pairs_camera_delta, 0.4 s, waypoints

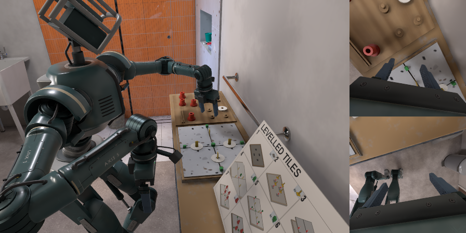R -72 213 697, 4 88 46, 1 46 -89, 110. L 168 -24 1195, 21 80 57, 74 25 -63, 68. Base. Camera 635, -5 -89 -46

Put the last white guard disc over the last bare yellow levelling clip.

R: position x=+0 y=+0 z=+0 | L: position x=+56 y=-68 z=+125 rotation rx=+7.5 ry=+12.9 rz=-0.4 | base forward=+0 left=+0 turn_left=+0.0
